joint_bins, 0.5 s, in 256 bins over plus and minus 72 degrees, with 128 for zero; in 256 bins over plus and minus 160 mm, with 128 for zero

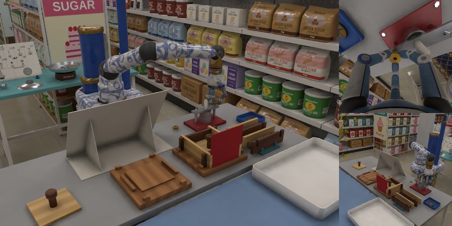R joints -8 64 72 72 -59 82 -138, 473 387 114, 0 2 -100, -84 -54 -1, 24, tips 0 -20 146, 16 10 146, -18 10 146. Torso joints 508. Base. Camera 1561 -616 700, -76 51 -41, 56 83 -1

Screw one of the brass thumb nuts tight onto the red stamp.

128 128 128 128 128 127 128 15 128 129 127 128 127 128 129 128 128 128 128 128 128
